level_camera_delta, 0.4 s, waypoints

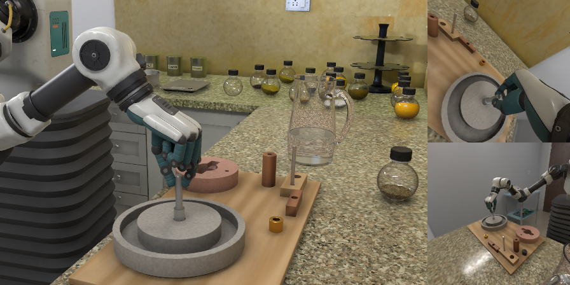R -54 279 701, 1 100 -1, 99 -1 -17, 0, tips 15 37 124, 16 58 126, 6 45 63, -10 43 56, -22 42 51. Base. Camera 404, 0 30 95, 100 -1 0

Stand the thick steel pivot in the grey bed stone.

R500510501t502514495i503485494m500500500r500500500l501500500 B500500500
